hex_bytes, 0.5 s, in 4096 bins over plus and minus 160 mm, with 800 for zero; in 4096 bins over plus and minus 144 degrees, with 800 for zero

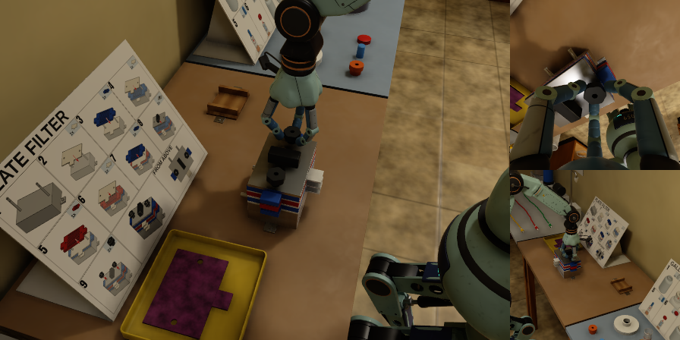R 76 580 664, 0 100 0, 99 0 16, 32, tips 0 -24 146, 20 13 146, -22 11 147. Camera 707, 0 72 69, 100 0 0

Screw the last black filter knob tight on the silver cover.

8088068027FC7FE509B818007D880382980C8027DC813803
